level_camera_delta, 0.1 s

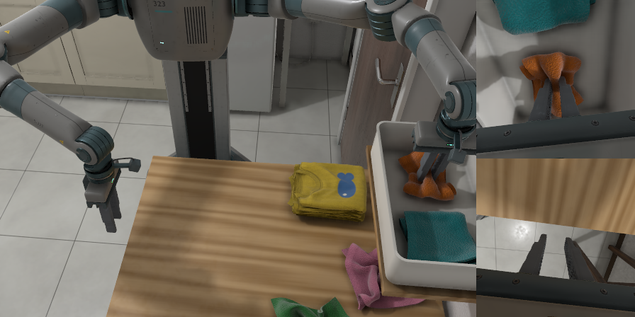R -336 1047 742, 0 99 -10, -9 -10 -99, 36. L 420 841 720, 2 99 15, -100 0 9, 14. Base. Camera 1184, -1 74 68, 100 1 0

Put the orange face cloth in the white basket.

R500500499500500500500 L495514501500500501494 B500500500
